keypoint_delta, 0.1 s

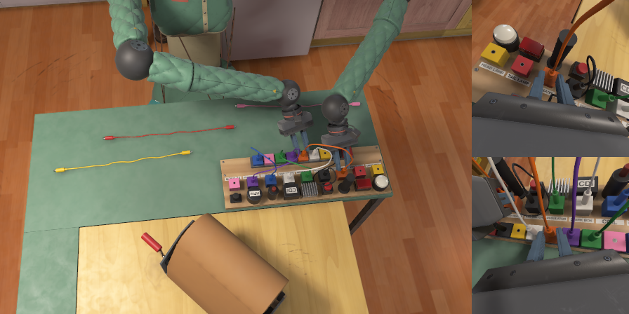R 264 1382 711, 31 69 -65, -91 1 -42, 23. L 400 1382 648, 22 70 -68, -95 -1 -32, 23. Base. Camera 1451, 2 90 44, 100 -2 0

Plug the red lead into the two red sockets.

R496487510 L495484516500499500500499500 B500500500
